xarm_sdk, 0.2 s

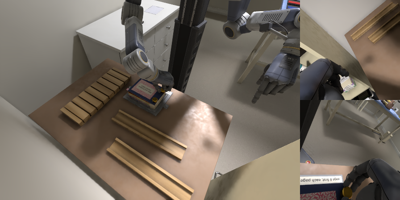R 353 145 68, -3 2 -100, -87 49 4, 16, tips 15 33 124, 24 64 125, 5 63 125, -10 40 60, -21 40 54. L 230 470 190, 0 -1 -100, -99 -11 0, 63, tips 15 7 124, 15 -99 126, 6 -44 74, -10 -40 66, -21 -39 59. Base. Camera 742 383 571, -48 -38 -79, -63 77 1
right.set_servo_cartesian([353.1, 145.0, 68.3, 177.8, 0.1, -119.2])
right.set_gripper_position(140)
right.move_thumb(14.6, 32.9, 123.5)
right.move_index(24.3, 64.2, 124.6)
right.move_middle(5.3, 63.4, 124.6)
right.move_ring(-9.7, 40.1, 59.6)
right.move_little(-21.1, 39.7, 54.2)
left.set_servo_cartesian([230.1, 470.4, 189.7, 179.9, -0.3, -83.9])
left.set_gripper_position(556)
left.move_thumb(15.2, 6.5, 124.4)
left.move_index(14.8, -99.1, 125.8)
left.move_middle(6.2, -43.5, 73.9)
left.move_ring(-9.5, -40.0, 65.9)
left.move_little(-21.4, -39.1, 59.3)
base.move(0.0, 0.0, 0.0)

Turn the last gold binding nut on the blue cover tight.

right.set_servo_cartesian([352.7, 144.9, 67.6, 177.3, 0.2, -124.7])
right.set_gripper_position(5)
right.move_thumb(18.6, 60.0, 112.5)
right.move_index(21.9, 50.7, 120.0)
right.move_middle(5.2, 50.1, 118.6)
right.move_ring(-9.7, 41.1, 56.6)
right.move_little(-21.1, 40.7, 52.2)
left.set_servo_cartesian([229.9, 470.4, 189.8, 180.0, -0.3, -83.9])
left.set_gripper_position(557)
left.move_thumb(15.3, 6.4, 124.4)
left.move_index(14.8, -100.1, 125.8)
left.move_middle(6.2, -43.5, 74.0)
left.move_ring(-9.6, -40.5, 65.4)
left.move_little(-21.6, -38.9, 59.1)
